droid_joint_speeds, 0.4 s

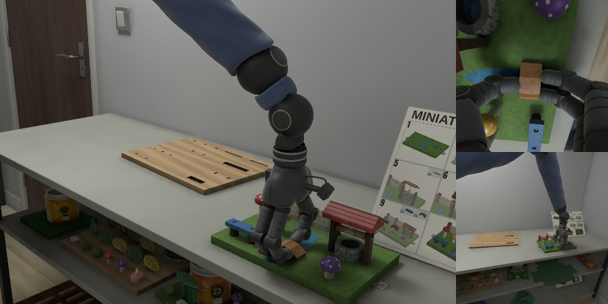R joints 5 119 -76 79 -19 38 -81, 192 -1112 25, 4 -2 -100, -97 25 -5, 24, tips 0 -27 158, 15 20 160, -15 20 160. Torso joints 609. Base. Camera -589 -1389 475, 85 44 -30, 47 -88 2

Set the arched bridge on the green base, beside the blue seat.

[0.00, 0.00, 0.00, 0.00, 0.00, 0.00, 0.00, 0.79, 0.000, -0.040, 0.012, 0.000, 0.035, 0.011, 0.000, 0.038, 0.010, 0.000, 0.000, 0.000, 0.000]
